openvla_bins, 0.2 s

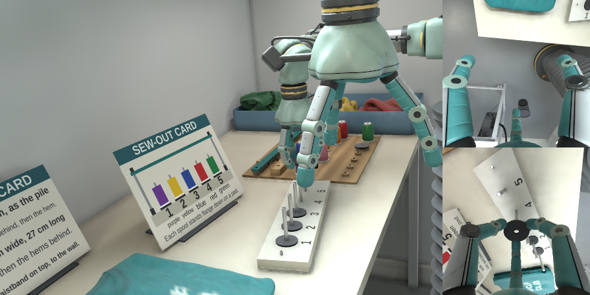R 183 28 1121, 11 95 29, 26 26 -93, 39, tips 0 -27 146, 23 14 146, -25 14 146. L 155 7 550, 11 95 29, -12 -28 95, 142, tips 0 82 147, 71 -41 147, -71 -41 147. Camera 506, -11 -95 -29

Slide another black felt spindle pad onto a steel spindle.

129 137 131 128 128 128 44 128 128 128 129 127 128 128 128 128 128 128 128 128 128 128 255 128 128 128 128 128 128 128 128 128
